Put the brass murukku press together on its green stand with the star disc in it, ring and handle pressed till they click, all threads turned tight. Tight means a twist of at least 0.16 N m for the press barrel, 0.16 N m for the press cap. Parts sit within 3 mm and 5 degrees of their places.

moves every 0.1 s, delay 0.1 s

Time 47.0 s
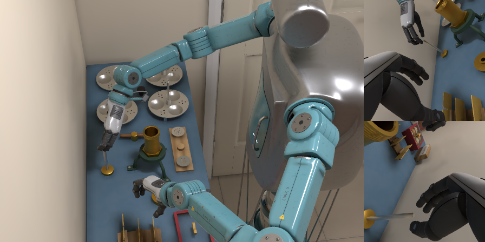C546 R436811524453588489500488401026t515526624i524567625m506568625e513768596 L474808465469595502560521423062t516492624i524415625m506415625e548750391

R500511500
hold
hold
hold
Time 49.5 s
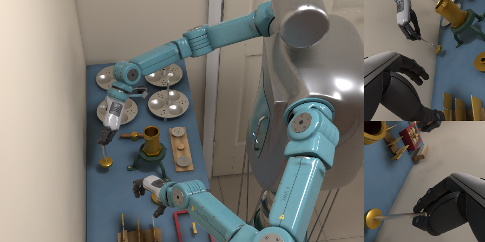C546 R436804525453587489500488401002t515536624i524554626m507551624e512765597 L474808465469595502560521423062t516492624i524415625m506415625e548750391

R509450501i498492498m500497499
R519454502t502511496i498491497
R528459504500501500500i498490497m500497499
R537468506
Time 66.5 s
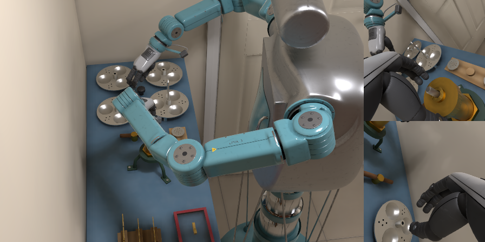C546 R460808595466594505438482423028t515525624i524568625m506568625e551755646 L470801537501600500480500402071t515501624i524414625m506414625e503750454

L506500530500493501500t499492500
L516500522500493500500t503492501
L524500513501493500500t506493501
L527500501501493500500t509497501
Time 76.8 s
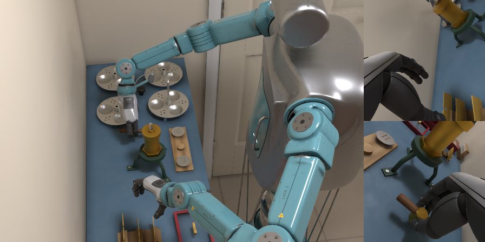C546 R456833561500600500505500400015t515530624i523561626m505560625e516767605 L474808465468595502560522423069t515495625i524411625m506411625e548749391

R501447499t503528489i498484494m500487494
R503446494t503531487i498483493m500486493
R507447488
R512451480
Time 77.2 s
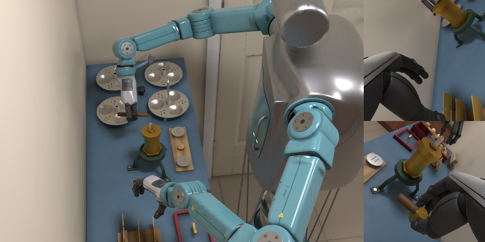C546 R457811559500600500505500400015t515531624i525561625m506560625e516760613 L474808465468595502560522423069t515495625i524411625m506411625e548749391

R517457472i496484494e496484505
R521463465
R523468461
R523473460
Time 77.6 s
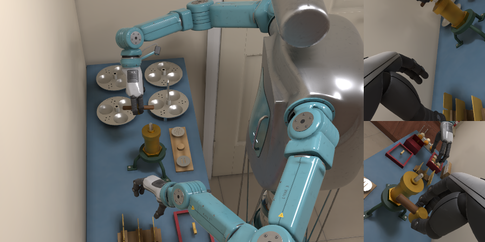C546 R464794547500600500505500400015t515531624i524561626m506560625e515753616 L474808465468595502560522423069t515495625i524411625m506411625e548749391

R522477462
R519485468
R513495478500500500500
R507501488
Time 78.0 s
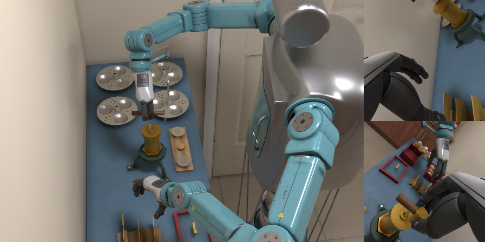C546 R473786532500600500505500400015t515531624i524561626m506560625e512751611 L474808465468595502560522423069t515495625i524411625m506411625e548749391

hold
R500501499
R500500500
hold
R500500500
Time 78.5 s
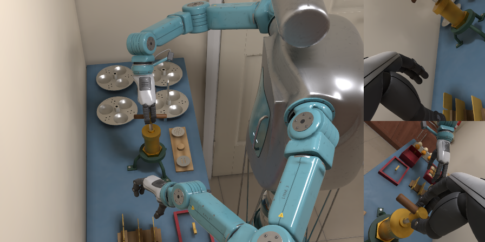C546 R474786530500600500505500400015t515531624i524561626m506560625e511752610 L474808465468595502560522423069t515495625i524411625m506411625e548749391

R500504500498500499500
R500507499496500497500
R499509500
R500509499
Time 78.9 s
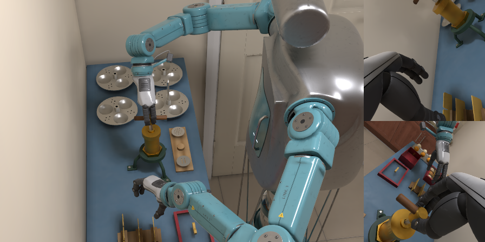C546 R474788530502600497505497400015t515531624i524561626m506560625e512753610 L474808465468595502560522423069t515495625i524411625m506411625e548749391

R500508499t504527489i497485494m499487494
R500507500t503521493i498488496m499490496
R500505500
Rm500490495
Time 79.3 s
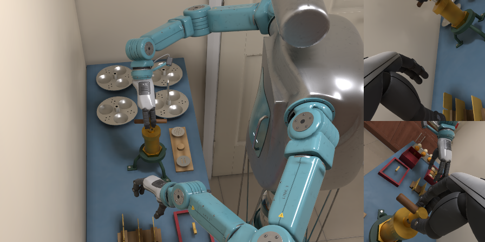C546 R474791530502600496505496400015t516531624i524561626m506560625e512755610 L474808465468595502560522423069t515495625i524411625m506411625e548749391

Rt503523492i497487495
Rt503526490i497485494m500488494
Rt503529488i497484494m499487494
R500503501t503531487i497483493m499486493
R500506500
R500509500
R501512500
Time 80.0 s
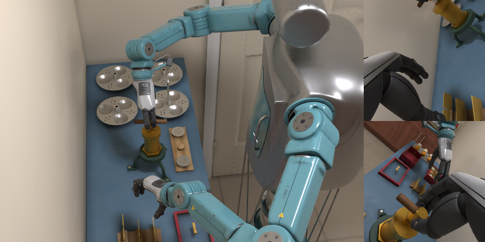C546 R474792530502600496505496400015t516531624i525561625m507560625e512756610 L474808465468595502560522423069t515495625i524411625m506411625e548749391

R501513501
R500514501
R500515501
hold
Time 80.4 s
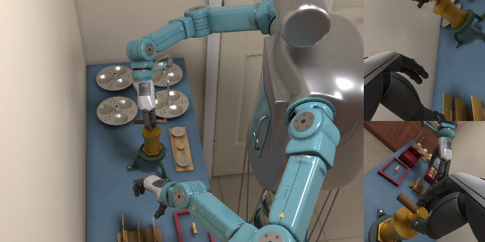C546 R474792529502600496504496400015t515530624i525560625m507560624e513756610 L474808465468595502560522423069t515495625i524411625m506411625e548749391

hold
R501507501t501516495i498492498m499493497
R501501501t500501500i500500501m500500501e499496502
R500500501t500499500i500501500m500501500
Rt500499500i500501500m500502500
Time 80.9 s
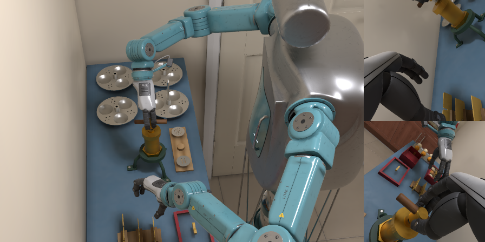C546 R474792530502600496505496400016t515529624i524561626m506560625e512755610 L474808465468595502560522423069t515495625i524411625m506411625e548749391

Rt500499499i500502499m500502499
R500499500t500498500i500503500m500503500
R500491500t500492500i500510499m500510500
R500482502t500491500i499512500m500514500
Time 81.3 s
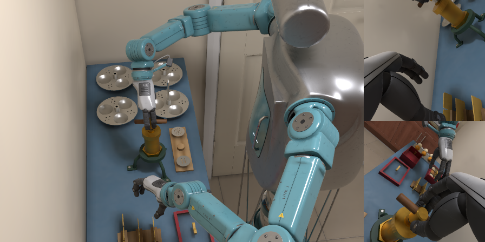C546 R474792530502600497505497400021t515527624i525563625m506563624e512755610 L474808465468595502560522423069t515495625i524411625m506411625e548749391

R503472509500505503500t500493500i499509500m500510500
R506467517500511506500t500497500
R509470530499518509500
R512478540497524511500
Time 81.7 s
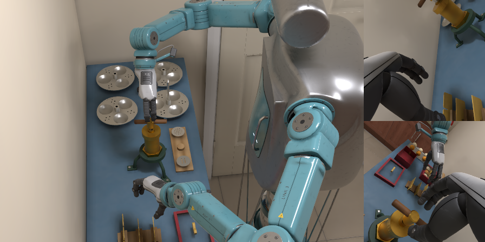C546 R475781533498600497497497400040t515519624i524574625m506575625e514750616 L474808465468595502560522423069t515495625i524411625m506411625e548749391

R515487546496527512500
R515492547495526512500
R515495545495520510500
R513496541496515507500
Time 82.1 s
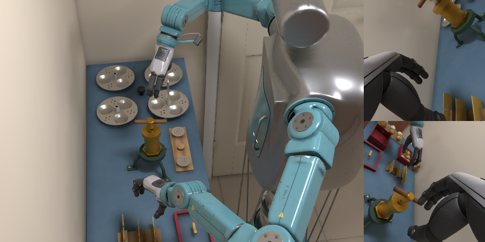C546 R480775551479598496463488408041t515519624i524574625m506575625e531747637 L474808466468595502560522423069t515495625i524411625m506411625e548749391

R509497532498510504500
R506498521499505502500
R503500510
R501500504500501500500
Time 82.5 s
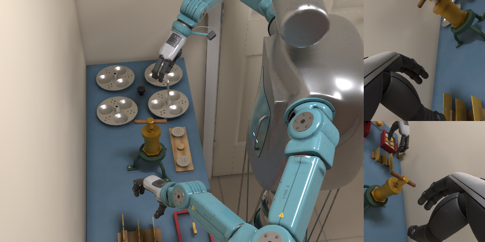C546 R484773565471596496450481415041t515519624i524574625m506575625e547743648 L474808465468595502560522423069t515495625i524411625m506411625e548749391

hold
R500500500500500500500
hold
hold
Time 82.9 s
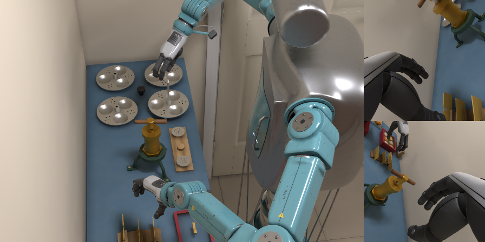C546 R484773566471596496449481416041t515519624i524574625m506575625e549742648 L474808465468595502560522423069t515495625i524411625m506411625e548749391

hold
hold
hold
hold
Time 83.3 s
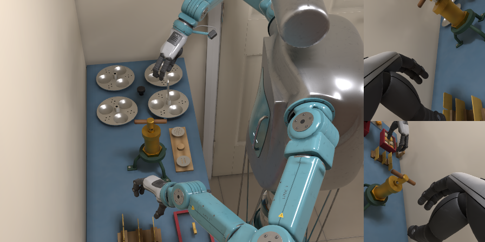C546 R484773566471596496449481416041t515519624i524574625m506575625e549742648 L474808465468595502560522423069t515495625i524411625m506411625e548749391

hold
hold
hold
hold
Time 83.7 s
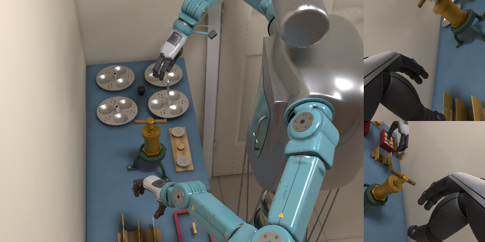C546 R484773566471596496449481416041t515519624i524574625m506575625e549742648 L474808465468595502560522423069t515495625i524411625m506411625e548749391

done
